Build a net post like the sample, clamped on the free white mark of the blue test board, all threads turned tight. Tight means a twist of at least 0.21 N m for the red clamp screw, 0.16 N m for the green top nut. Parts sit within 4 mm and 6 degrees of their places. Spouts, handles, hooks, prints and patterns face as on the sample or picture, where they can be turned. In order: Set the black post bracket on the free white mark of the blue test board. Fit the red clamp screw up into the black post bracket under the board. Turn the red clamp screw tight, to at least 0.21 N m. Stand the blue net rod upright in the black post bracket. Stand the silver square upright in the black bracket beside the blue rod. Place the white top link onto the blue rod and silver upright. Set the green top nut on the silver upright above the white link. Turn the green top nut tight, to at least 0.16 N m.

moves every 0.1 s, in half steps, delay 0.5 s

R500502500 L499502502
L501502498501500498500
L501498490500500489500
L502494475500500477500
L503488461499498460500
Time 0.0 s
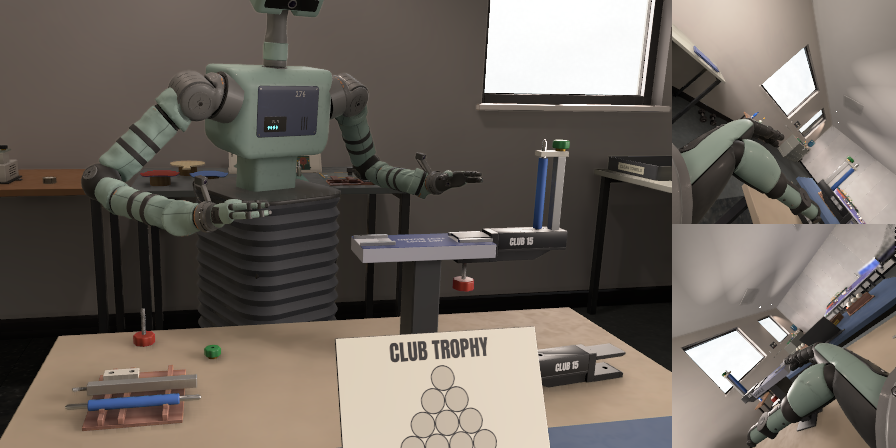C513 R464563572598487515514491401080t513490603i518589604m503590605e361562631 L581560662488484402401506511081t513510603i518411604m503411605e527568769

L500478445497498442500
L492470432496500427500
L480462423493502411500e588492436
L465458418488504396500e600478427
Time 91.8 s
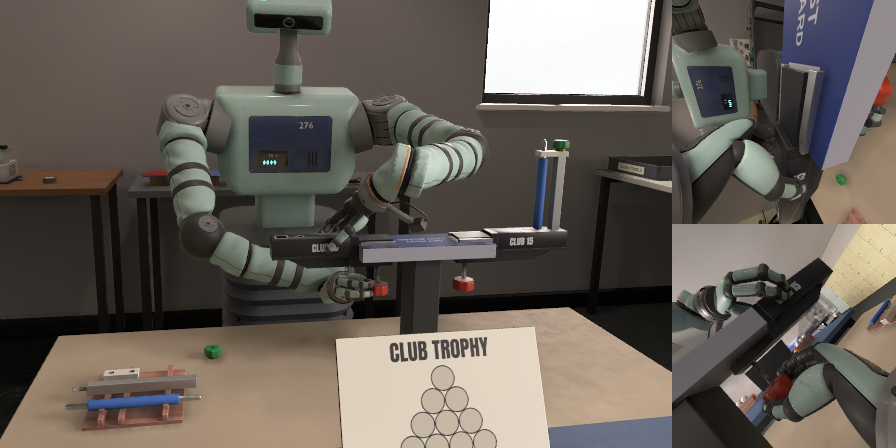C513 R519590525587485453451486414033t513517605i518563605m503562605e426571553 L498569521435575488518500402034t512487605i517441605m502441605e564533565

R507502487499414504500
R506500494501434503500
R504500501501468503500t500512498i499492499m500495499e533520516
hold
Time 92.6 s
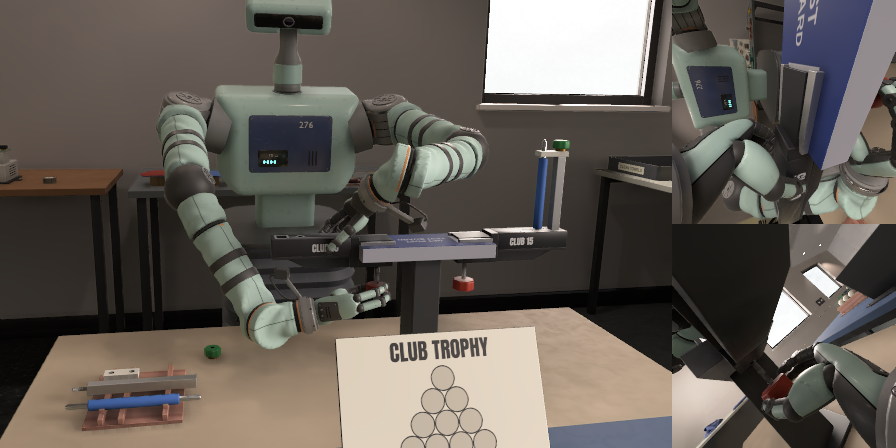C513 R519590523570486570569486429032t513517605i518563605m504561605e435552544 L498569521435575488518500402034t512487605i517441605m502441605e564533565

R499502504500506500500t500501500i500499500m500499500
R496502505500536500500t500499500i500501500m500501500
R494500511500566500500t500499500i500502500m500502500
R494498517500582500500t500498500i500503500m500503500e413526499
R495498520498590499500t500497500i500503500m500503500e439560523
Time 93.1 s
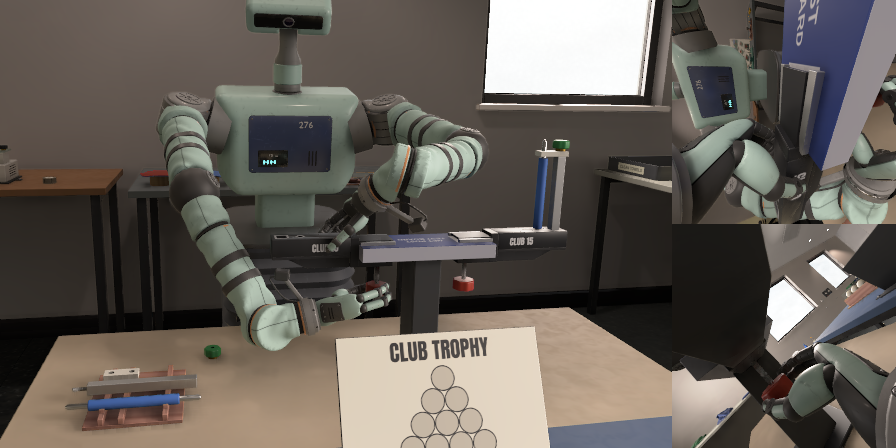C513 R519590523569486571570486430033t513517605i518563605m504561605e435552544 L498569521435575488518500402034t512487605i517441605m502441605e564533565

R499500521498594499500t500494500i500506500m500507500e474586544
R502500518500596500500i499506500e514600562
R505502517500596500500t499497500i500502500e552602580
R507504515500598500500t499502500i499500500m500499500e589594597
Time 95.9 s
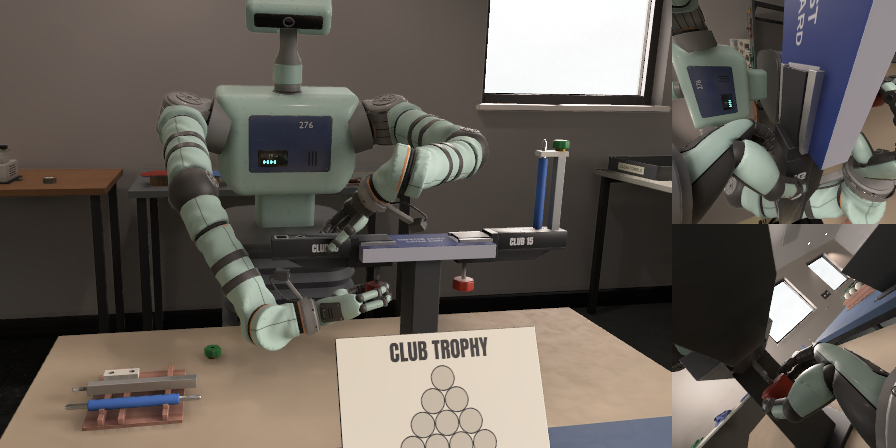C513 R519590523569486571570486430032t514517604i518563605m503561606e435552544 L498569521434575488518500402034t513487605i516441605m504440605e564533565

R495500513499568497500t500499500i500502500m500501500
R494498517500584500500t500498500i500503500m500502500e409534504
R495498520500592500500t500498500i500503500m500503500e435568528
R500498519500594500500t500494500i500506500m500507500e476592551
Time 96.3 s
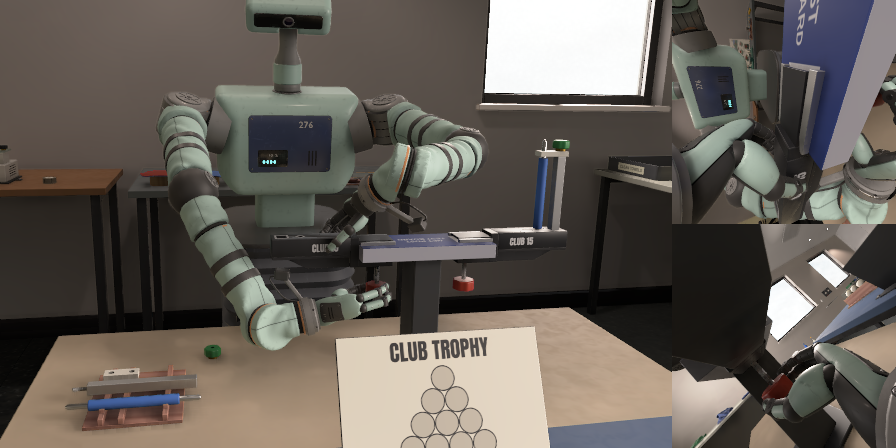C513 R519590523569486571569486429033t513517604i518563605m503562606e434552543 L498569521435575488518500402034t512487605i516441605m504440605e564533565

R504500518500596500500t499495500i500506500m500507499e518604568
R505502517499598502500i500502500m500504499e561604587
R507506515500598500500t499502500i500499500m500498500e596592602
R510504514500600500500t499506500i500496500m500495500e630562607
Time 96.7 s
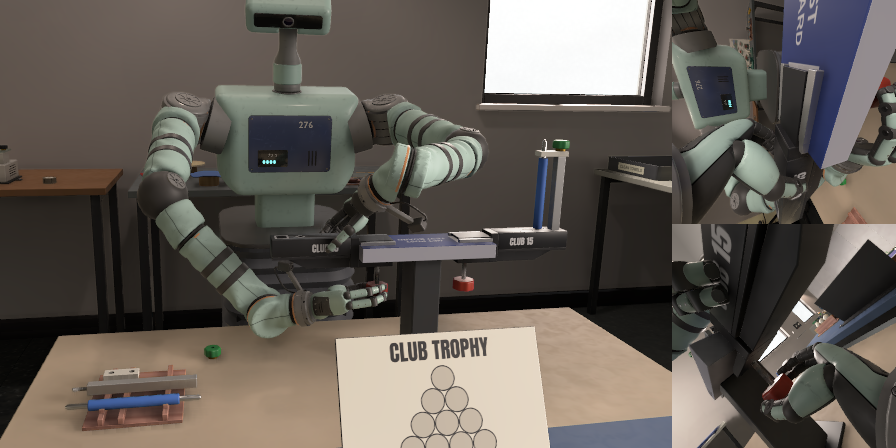C513 R518590524593485535533486407037t514515605i518565605m503563606e419555542 L498569521435575488518500402034t513487605i516441605m504440605e564533565

R512504513500598500500i500495500e658512587
R511502512501568498500t500505500i500495500m500495500e625478548
R505500510501528498500t500504500i500495500m500495500e557478514
Rt500504500i500495500m500495500e516488497
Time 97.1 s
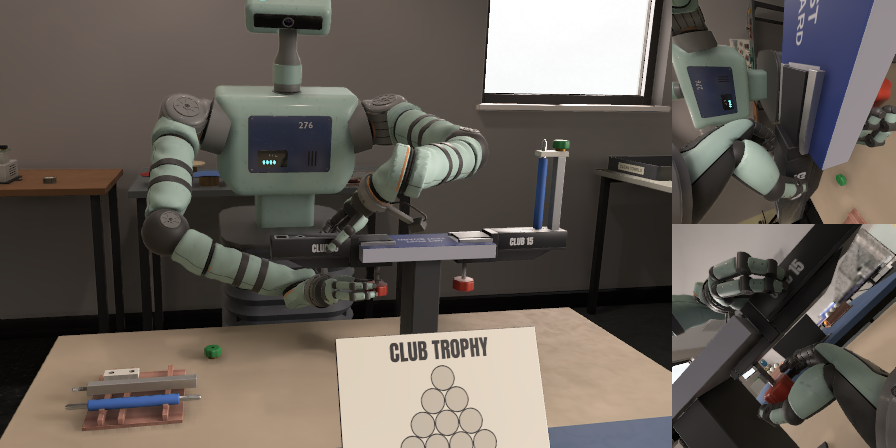C513 R519589525589486457455486412048t513510605i518571605m503570605e426581563 L498569521435575488518500402034t513487605i516441605m504440605e564533565

R499498504498498499500t500499500i500500499m500495500
R496498499498470499500t500503499i500498499m500499499
R494498494498432499500t501509498i500495499m500498499e396484410
R490500492498410499500t501514497i500491499m501497499e379450387
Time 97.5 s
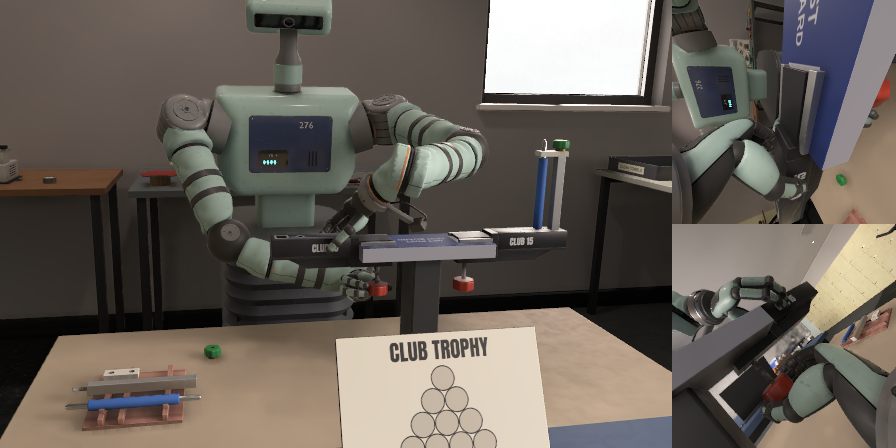C513 R519590525551486415414486451036t513516605i518566606m503564605e449581575 L498569521434575488518500402034t512487605i516441605m504440605e563533565

R491502490500404500500t501514497m501496499e392420392
R493502489500402500500i499491499e417400405
R496500488500402500500m500495499e446394424
R498500487499402502500e482400443
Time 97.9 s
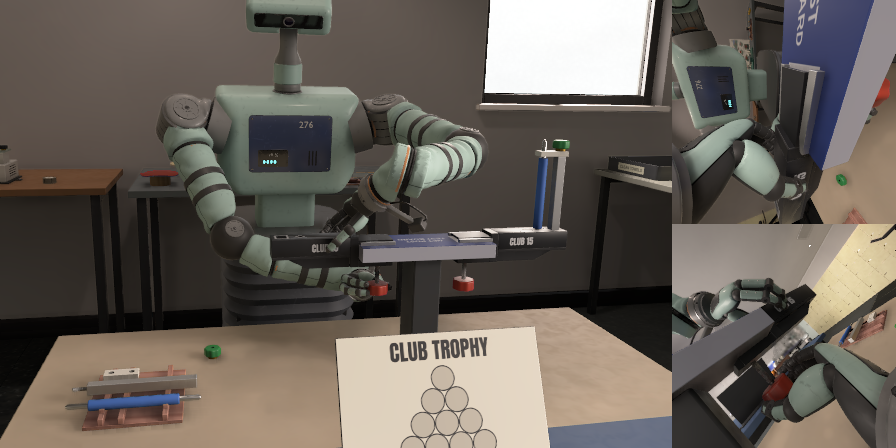C513 R519590525564486424423486438035t512516604i518564605m503562605e438580565 L498569521434575488518500402034t512487605i516441605m504440605e563533565

R501502485497402501500e522414461
R505504487499408502500e555440481
R507502487499414504500e577478504
R507500492499428504500e571514521
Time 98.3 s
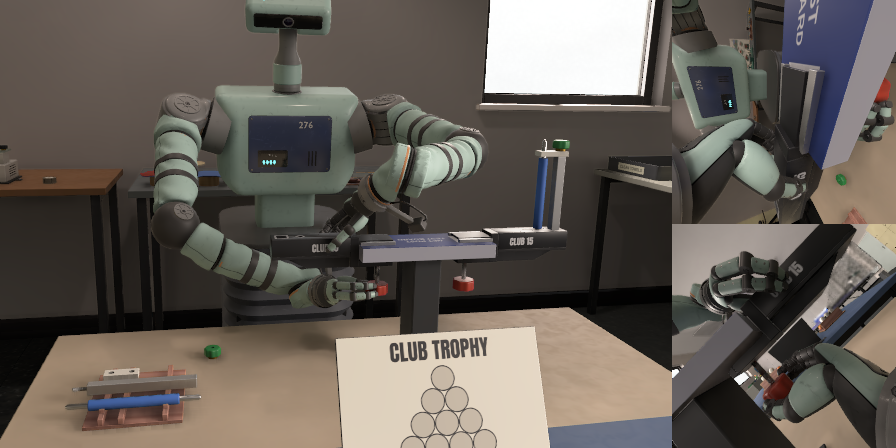C513 R519590525598484485483486402033t513517604i518564605m504562605e420561546 L498569521435575488518500402034t512487605i516441605m504440605e564533565

R504500499499462504500
hold
hold
hold
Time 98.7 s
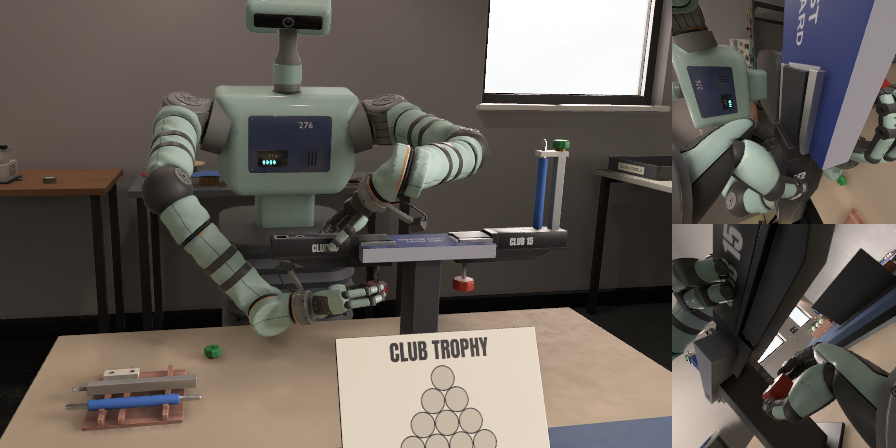C513 R519590524584484552550485415033t513517604i517563605m503562605e430550542 L498569521435575488518500402034t512487605i516441605m504440605e564533565

Rt500508499i500495499m500497499
R499502502500506500500t500501500i500499500m500499500
R496502505500538500500t500499500i500501500m500501500
R494500511501570498500t500499500i500501500m500502500
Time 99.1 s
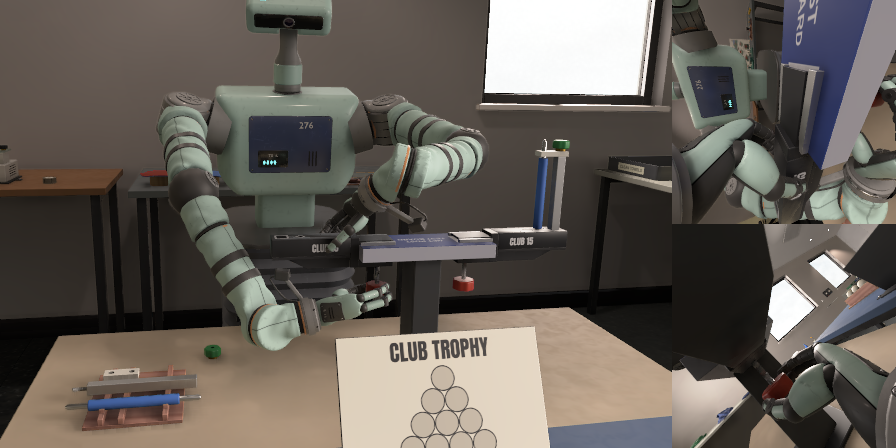C513 R519590523569486571570486430032t513517604i517563605m503562605e435552544 L498569521435575488518500402034t512487605i516441605m504440605e564533565

R492498516501584498500t499499500i500502500m500503500e411534505
R495498520500590500500t499498500i500503500m500503500e439566527
R501500522499594502500t500494500i500505500m500505500e476590549
R504502518499596502500t500494500i500505500e518604568
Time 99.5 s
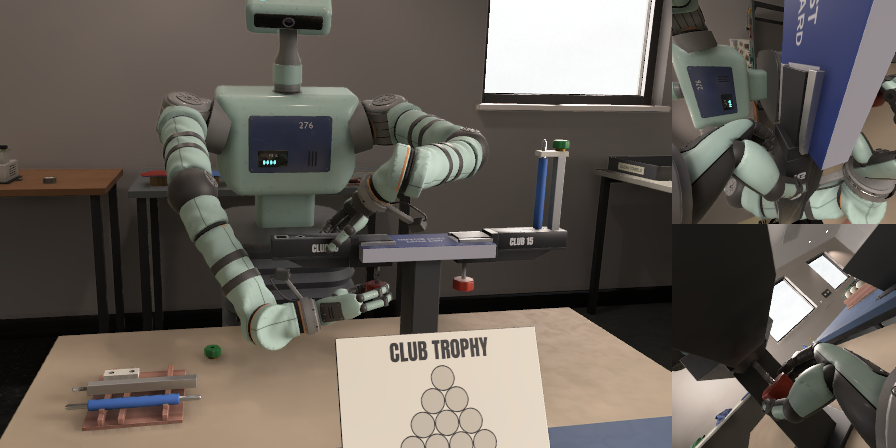C513 R519590523573486567565486426034t514516604i517564605m503562605e429551542 L498569521435575488518500402034t512487605i516441605m504440605e564533565

R505502517498598499500t500496500i500502500m500503500e559604584
R507502515498598499500t499502500m500499500e596592600
R510504514500600500500t500506500i500496500m500495500e628564606
R512504513500598500500i500496500e657512589
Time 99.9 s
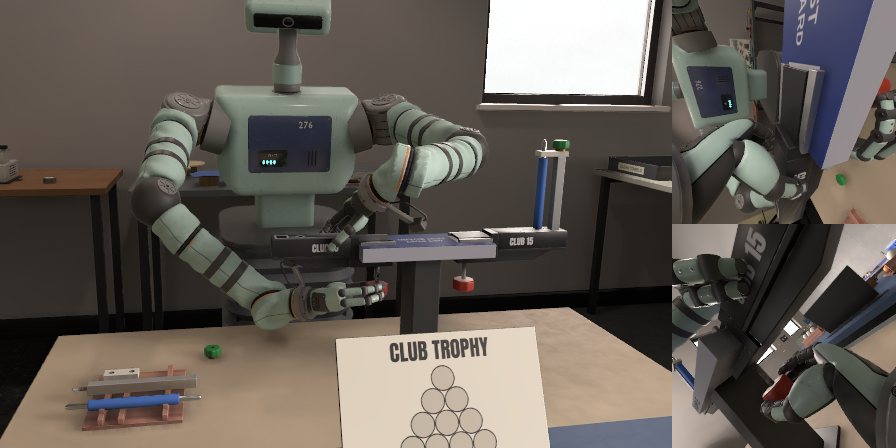C513 R518590524598485509507486401040t513514604i517567606m503566605e416564547 L498569521435575488518500402034t512487605i516441605m504440605e564533565

R510504514501568498500t500505500i500496500m500495500e624478550
R505500510501528498500t500504500i501495500m500495500e557476514
R501498504t500504500i501495500m500495500e517486493
Rt500499500i500494500m500501500e503490486
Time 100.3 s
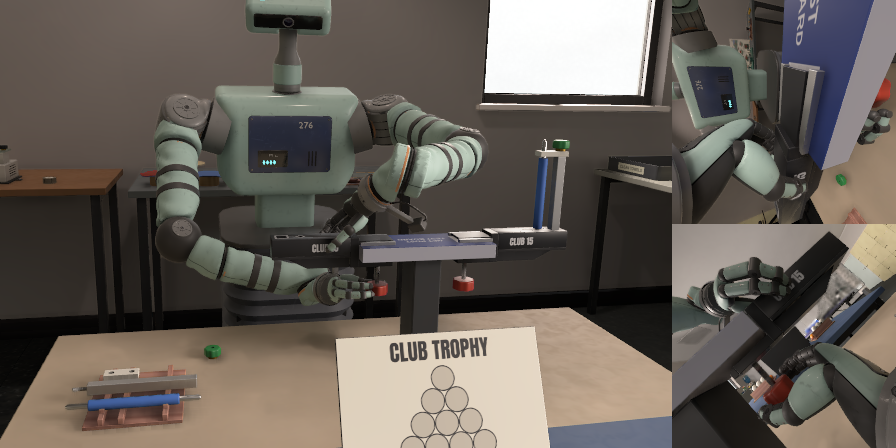C513 R519590525580486441439485422045t513511604i517570606m503568605e434583568 L498569521435575488518500402034t512487605i516441605m504440605e564533565

R496498499498470499500t500503499i500498499m500499499
R494498494498430499500t500509499i500496499m500497499
R490500492498408499500t501513498i500492499m500494499
R493500491498402499500t501513498i500491499
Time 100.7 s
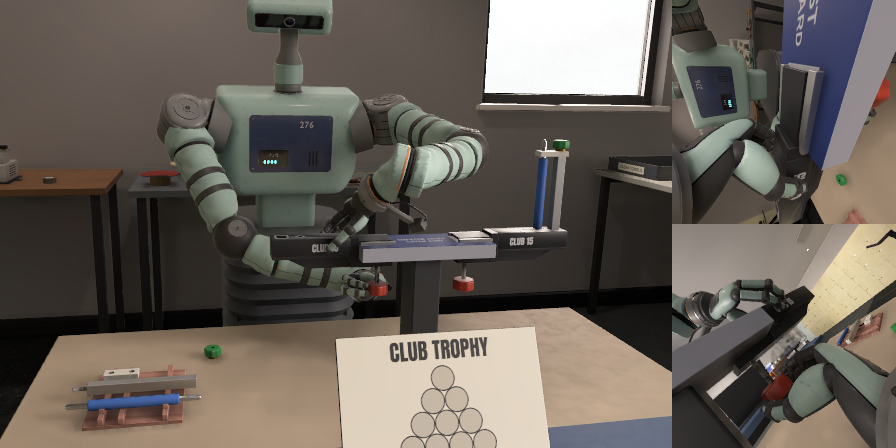C513 R519590525550486415414486452035t513515605i518564606m503562606e449580574 L498569521434575488518500402034t512487605i516441605m504440605e563533565

R495502490500402500500t501514497i499489498m501494499
R498502489500402500500e450394425
R500500487499402502500e486396442
R503502486499404502500i500490498e521414463
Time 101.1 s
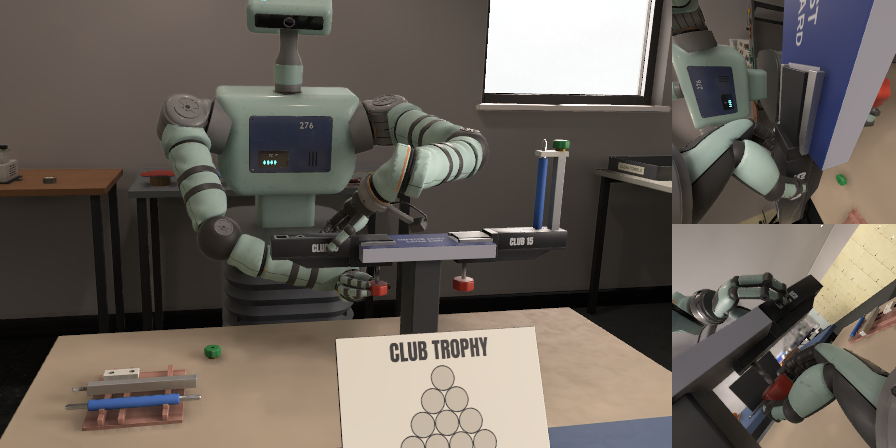C513 R519590525576485436435486426033t513516604i518563605m503562605e432576559 L498569521435575488518500402034t512487605i516441605m504440605e564533565

R505502487499408502500e555442483
R507502487499414504500
R507500492501430504500
R504500499501464503500e536520517
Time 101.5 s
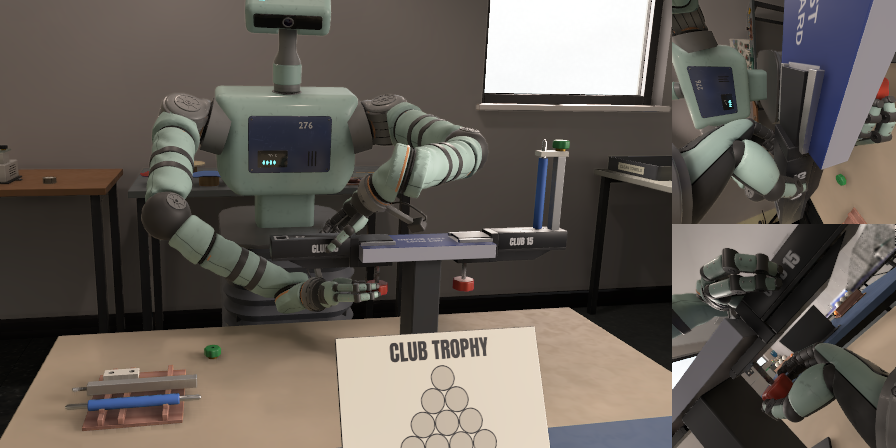C513 R518590524599484504501486401032t513517604i517563605m504561605e420556543 L497569521435575488518500402034t513487605i516441605m504440605e564533565

hold
R499500504500500500500
hold
hold
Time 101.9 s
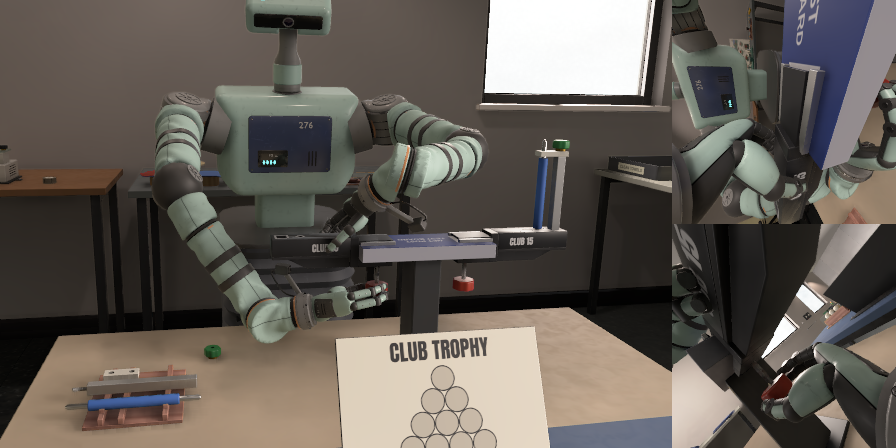C513 R519590523575486564563485423032t514517604i518561605m504561606e434550543 L498569521435575488518500402034t512487605i516441605m504440605e564533565

Rt499508499i500494499m500497499
R499502504500508500500t500501500i500499500m500499500
R495502507498538499500t500499500i500501500m500501500
R494500511499568497500t500499500i500501500m500502500e416498485
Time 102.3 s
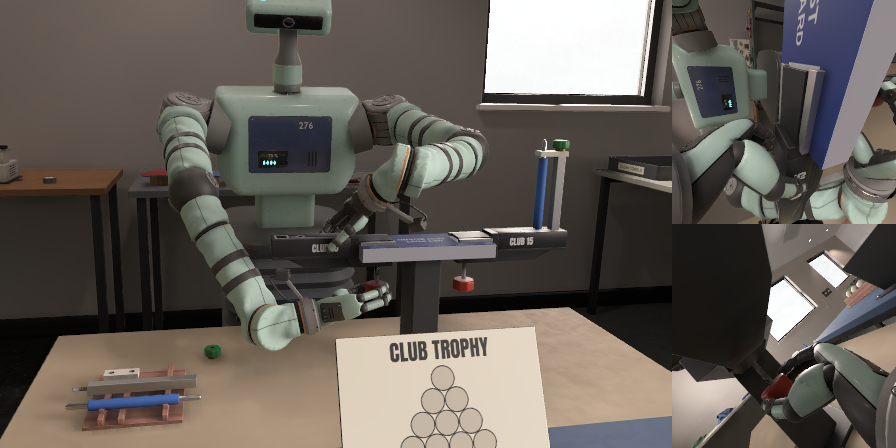C513 R519590523569486571570486430032t514517604i518562605m504561606e435552544 L498569521435575488518500402034t512487605i516441605m504440605e564533565

R494498517501584498500t500498500i500502500m500502500e414532504
R495498520500590500500t500498500i500502500m500503500e437568529
R499500521500594500500t499494500i500506500m500507500e475590548
R502502518500596500500t499495500i500506500e519602566
R505504517499598502500t499497500i500503500m500504499e558604582
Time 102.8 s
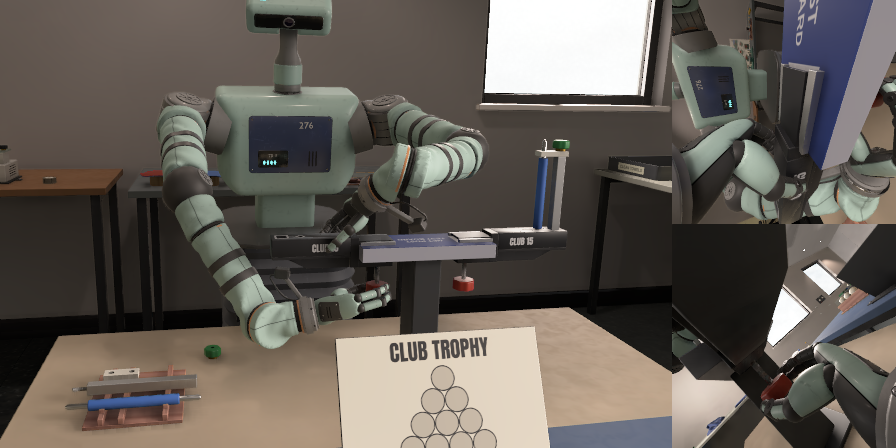C513 R519590523582485556554485417035t514515605i518564605m504562606e424551541 L498569521434575488518500402034t512487605i516441605m504440605e564533565

R507502515499598502500t499502500i500499500m499498500e593592598
R510504514500600500500t499506500i500495500m500495500e626566606
R512504513500598500500m500495500e657514591
R510502514501568498500t500505500i500495500m500494500e624480552
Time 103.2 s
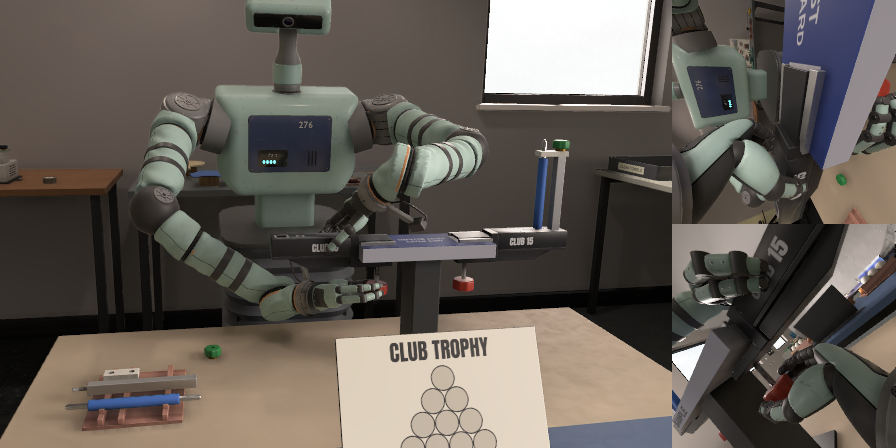C513 R518589525598485491489486402044t514511605i518568605m504568606e418569551 L498569521435575488518500402034t512487605i516441605m504440605e564533565

R505500510499528497500t500504500i500495500m500494500e557476514
Rt500504500i500494500m500494500e517486493
R501498503500498500500t500501500i500499500m500499500 Lt503466489m499512496
R498498499498470499500t500507499i500497499m500499499
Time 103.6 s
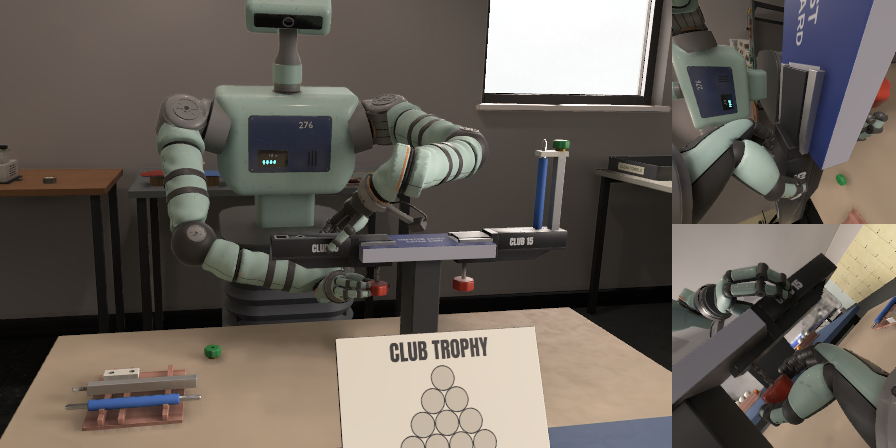C513 R519590524567486427426486434041t513513605i518568606m504566606e442583572 L498569521435575488518500402034t512487605i516441605m504440605e563533565

R493498495498432499500t501513497i500494498m500497498
R490500492498408499500t501513497i499492498m500495498e378450389
R491500490498402499500t501513497i499491499m500493499e394416391
R493500489500402500500m500493499e420400408
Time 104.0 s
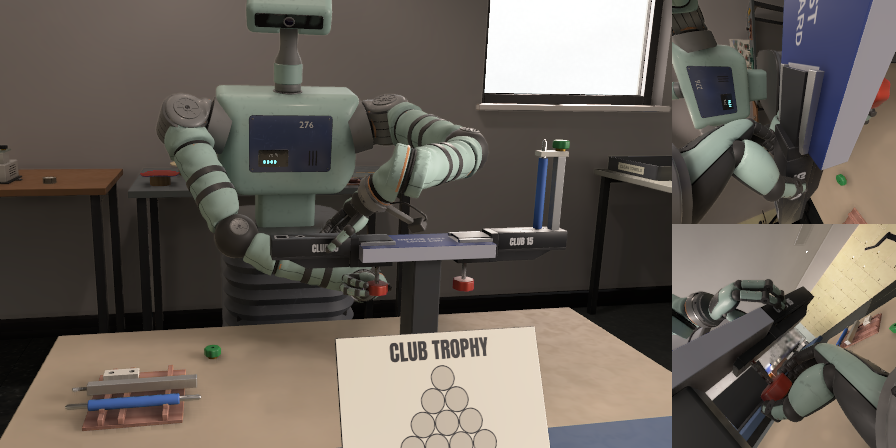C513 R519590525550486415414486451034t513515605i518563606m504561606e449580573 L498569521435575488518500402034t512487605i516441605m504440605e563533565

R496500488499402502500e447394426
R498500487499402502500e483400445
R503502486499404502500e521418465
R505502487499408502500e555444483
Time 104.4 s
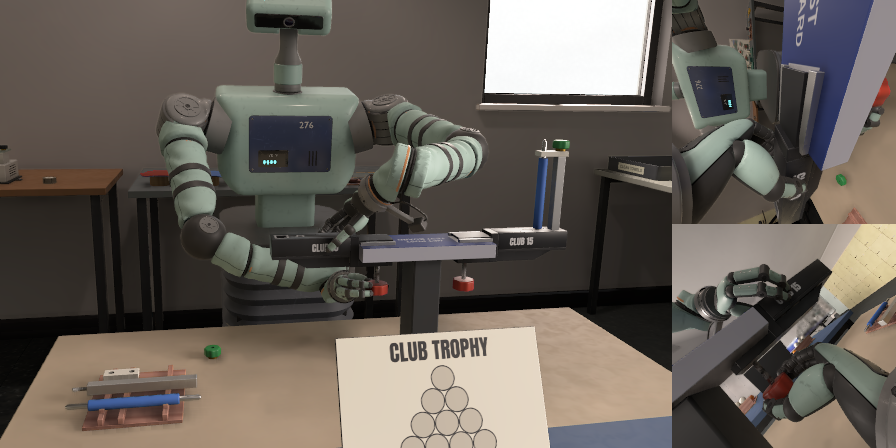C513 R519590525586485451449486415032t513518604i518563605m503562605e427571553 L498569521435575488518500402034t512487605i516441605m502440605e564533565

R507502487499414504500e575482505
R507500492501432504500e567516521
R503500499501464504500e536520517
hold
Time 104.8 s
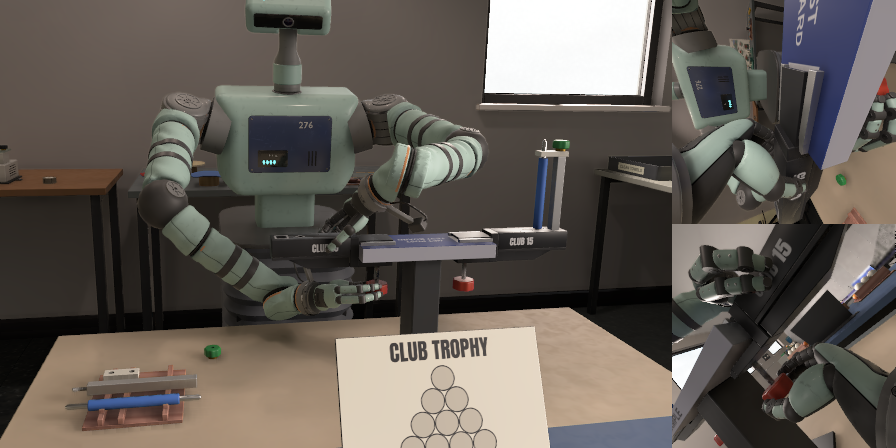C513 R518590524596484522519485403032t513517604i517562605m503561605e423551541 L498569521435575488518500402034t512487605i516441605m502440605e564533566

R499502504500500500500
hold
Rt499514497i500491498m500495499
Rt499509498i500494499m500497499
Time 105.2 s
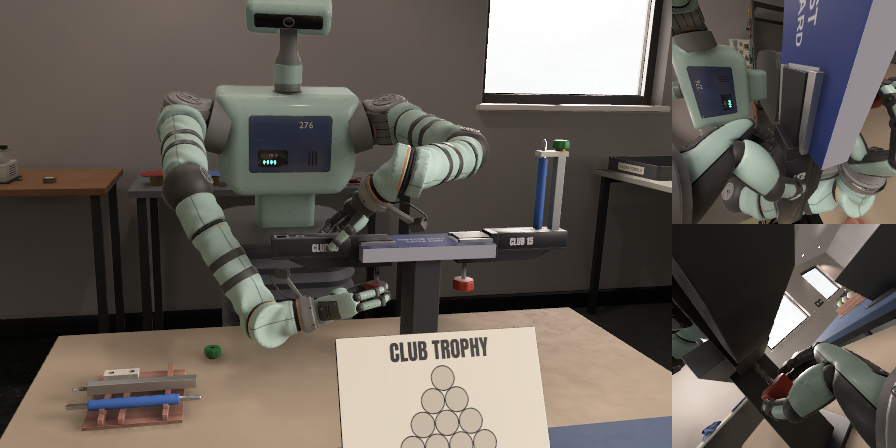C513 R519590523570486570569486429032t513517604i517562606m503561605e435551544 L498569521435575488518500402034t512487605i516441605m502440605e564533565

Rt500501500i500499500m500499500
R499502504500514500500t500499500i500501500m500501500
R495502507501548498500t500499500i500501500m500501500
R493500513499576497500t500498500i500502500m500502500e412504486
R493496519498588499500t500498500i500503500m500503500e419538508
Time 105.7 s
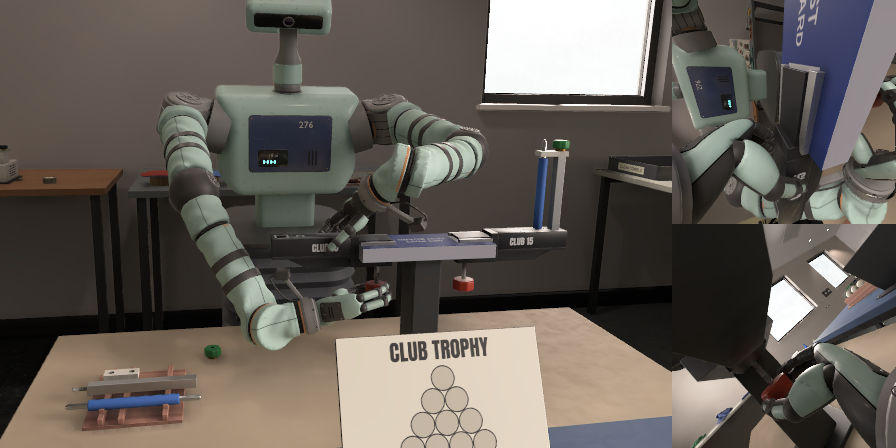C513 R519590523569486571570486430033t513517604i517563606m503561606e435552544 L498569521435575488518500402034t512487605i516441605m502440605e564533565

R497498520500592500500t499494500i500506500m500507500e447572530
R500500519500594500500i500506500e488594551
R504502518500596500500t499497500i500503500e530604570
R505502515500598500500i500500499e569600588
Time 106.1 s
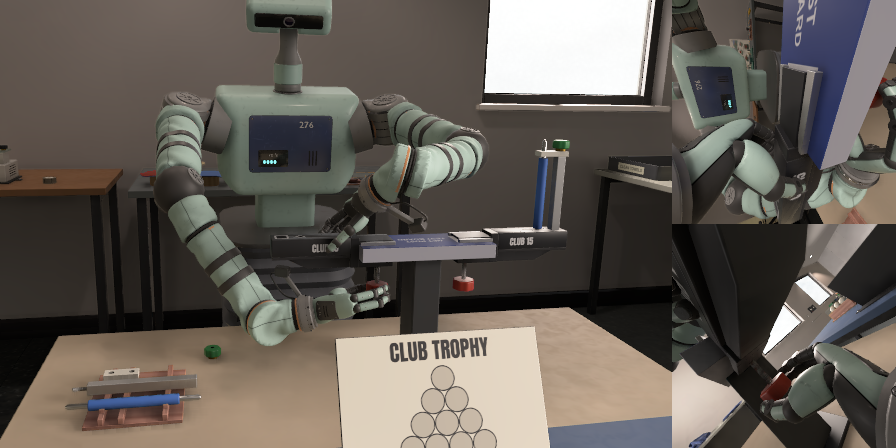C513 R519590523588485545543486411037t514514605i518565606m503563606e423551541 L498569520435575488518500402034t512487605i516441605m502440605e564533565

R507504515500598500500t500504500m500496500e602586602
R510504514500598500500t500506500i500495500m500494500e634552602
R512504515500592500500i500495500e652502581
R508502513501558498500t500504500i500495500m500494499e607476540
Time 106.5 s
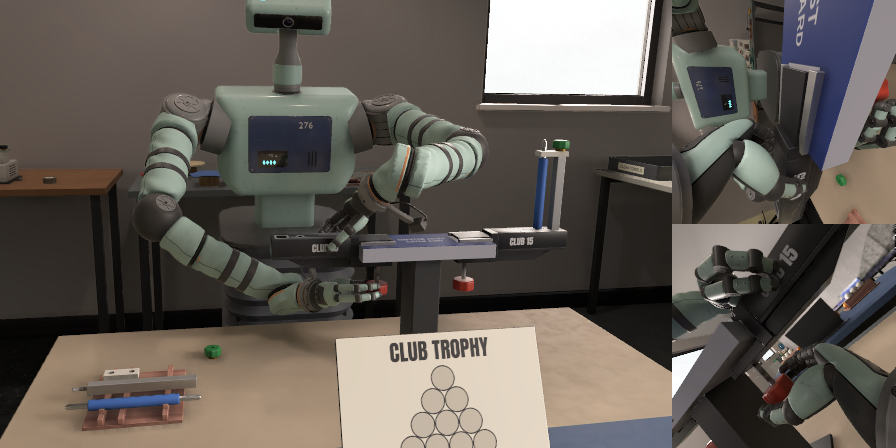C513 R519589525596485477475486404048t513509605i518571606m503569606e419571552 L498569521435575488518500402034t512487605i516441605m502440605e564533565

Rt500504500i500495500m500494499e542480506
Rt500504500i500495500m500494500
R499498502498492499500t499500500i500501500m500499500e492490480
R497498497498458499500t500505499i500498500m500499499e436490441 Lt502466489i501522492
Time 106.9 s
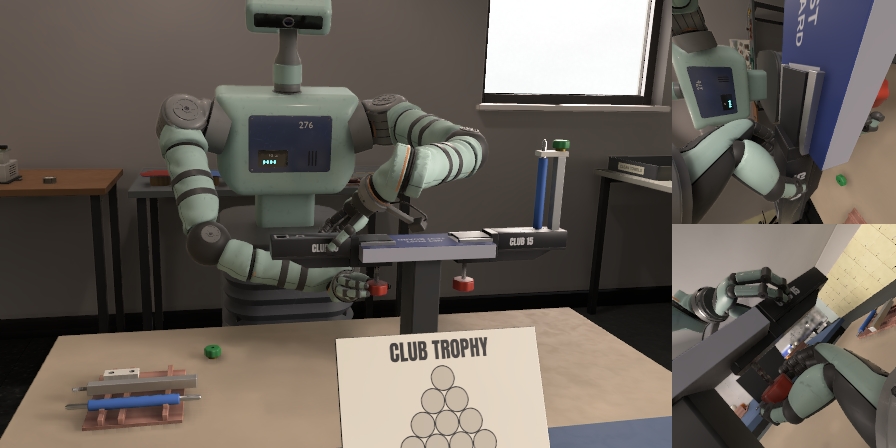C513 R519590525557487419418486444039t513514605i518567605m503564606e445582572 L498569521435575488518500402034t512487605i516441605m502440605e563533565

R492498493498422499500t501511498i500494499m501497498
R490500492498406499500t501514497i500491498m501495498
R493500491498402499500e402412400
R495500490499402502500t501513497i500491498m500494499e429394412
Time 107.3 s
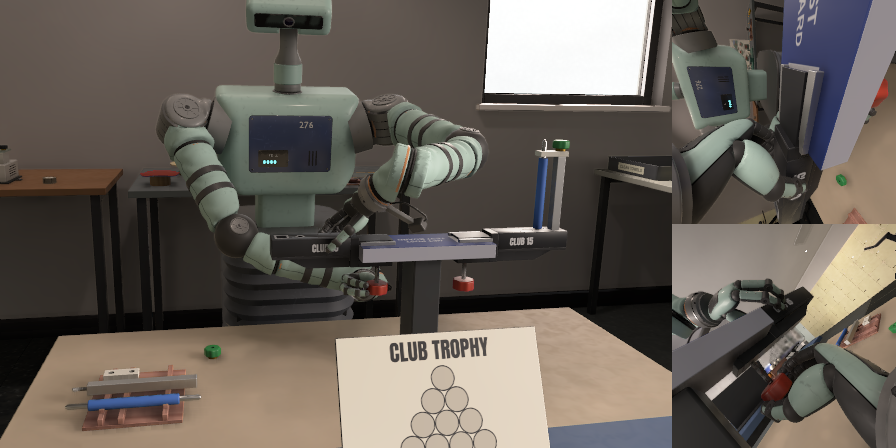C513 R519590525552486416415486450035t513515605i517564605m503561606e449579572 L498569521435575488518500402034t512487605i516441605m502440605e563533565

R498500489499402502500i500491499e460394433
R500500487500402500500e493406453
R503500486499404502500t501514497e531426471
R505502487499410504500e559456489
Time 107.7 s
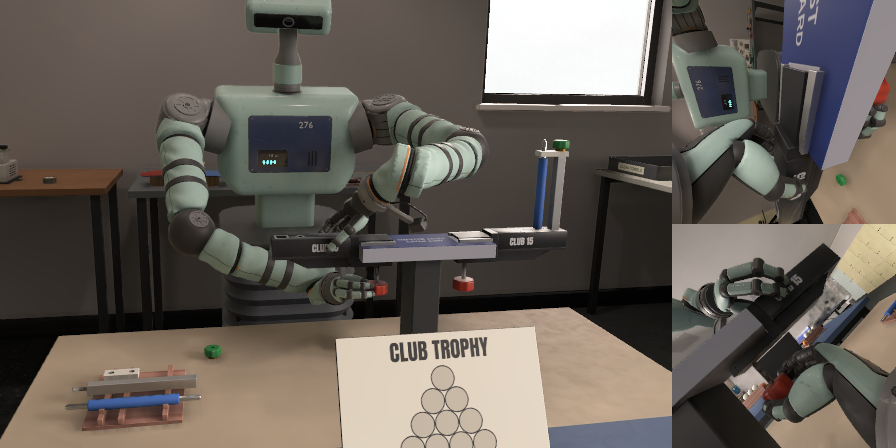C513 R519590525592484464462486409033t513517604i517563605m503561605e426569551 L498569521435575488518500402034t512487605i517441605m502440605e564533565

R505500491499414504500e572500513
R505500498501436504500i500497500m500498501e558524522
R498500499501470504500i500494499
hold
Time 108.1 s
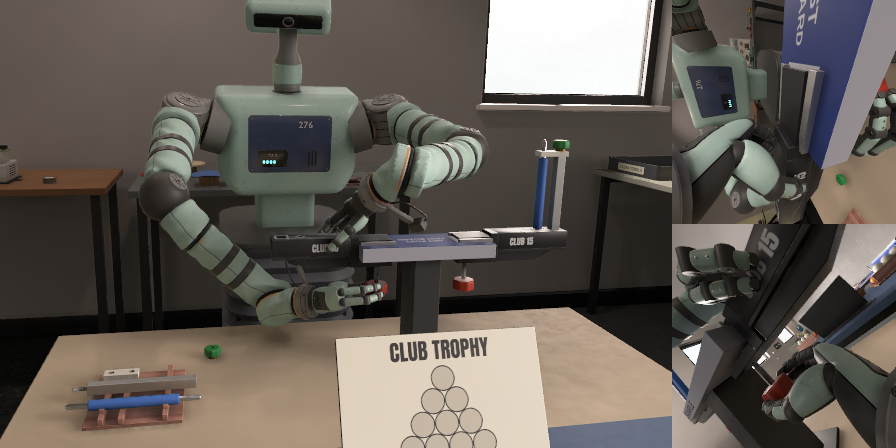C513 R519590524593484534532485406032t513515605i518560605m503560604e424550541 L498569520435575488518500402034t512487605i517441605m502441605e564533565

hold
Rt500515497
Rt500507499i500497500m500499500
R492500497499500497500t500499500i500500501m499500500
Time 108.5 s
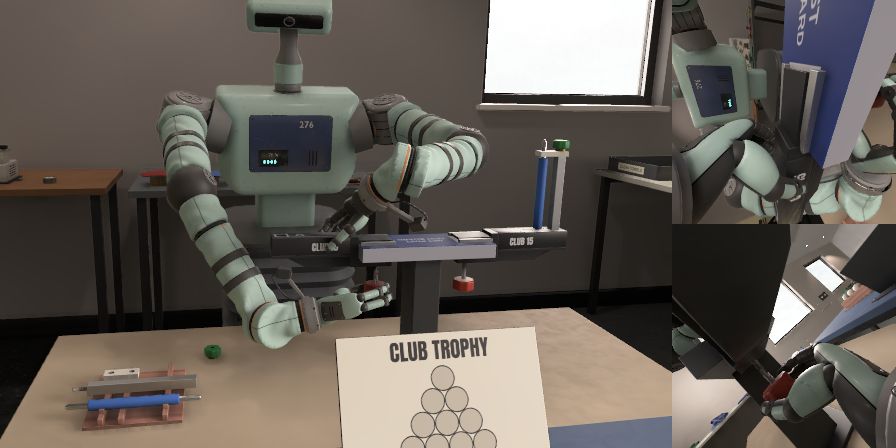C513 R520590524570486570569487429032t513515605i518561605m503559604e434551544 L498569520434574487518500402034t511488604i517441605m502441605e563533565

Ri500501500m500501500
R496500501501506498500t500499500i500501500m500501500
R494500504501536498500t500498499i500501499m500501499
R492500510499568496500t500496500i500502500m500503500
R492496516499582497500t500493500i500508500m500509500e415532502
R493496519501584498500t500495500i499509500m501509500e437558522
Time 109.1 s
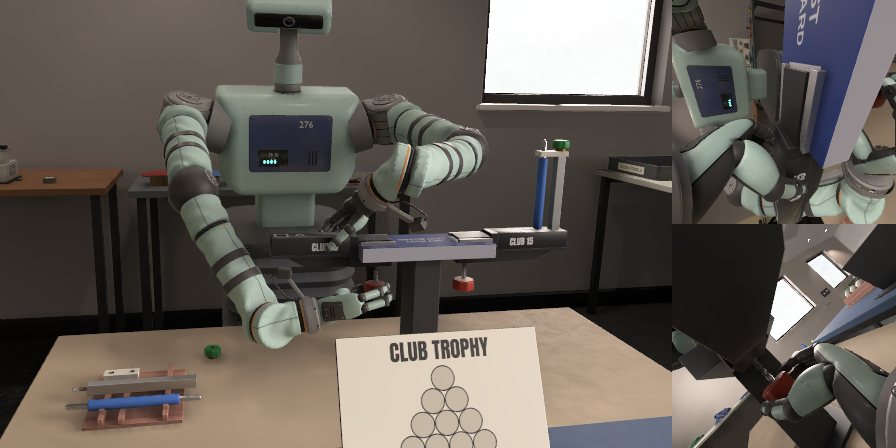C513 R519590523570486570569486429035t513514605i518563606m503561605e434552544 L498569521434575488518500402034t511488604i517441605m502441605e564533566

R498498518500586500500i499506500m501506500e471582541
R502500518500588500500t500500499i499500500m500501500e507592558
R505502517500588500500i500497500e541596572
R505502515501584498500t500502500i500498500m500498500e565588580
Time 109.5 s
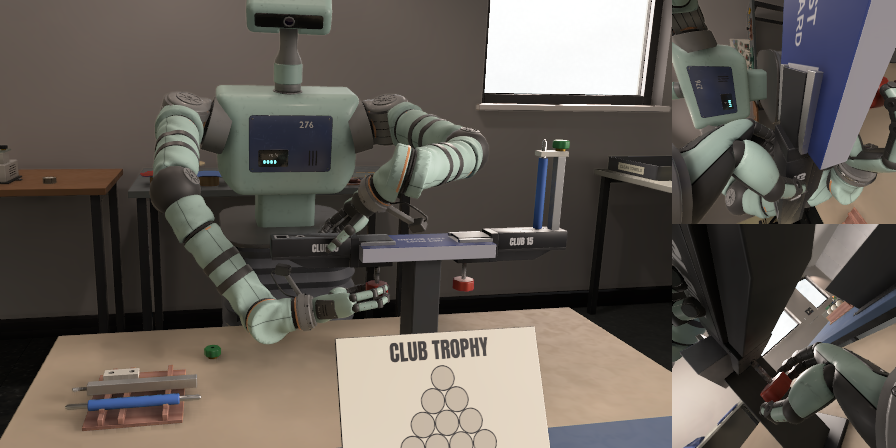C513 R519590523589485543541486410041t513511605i518566605m503564605e419554542 L498569521435575488518500402034t511488604i517441605m502441605e564533566

R503504510503556499500t500506500i500495500m500495500e552552557
Ri500495500
Ri500495500m500495500
Rt500504500i500495500m500495500
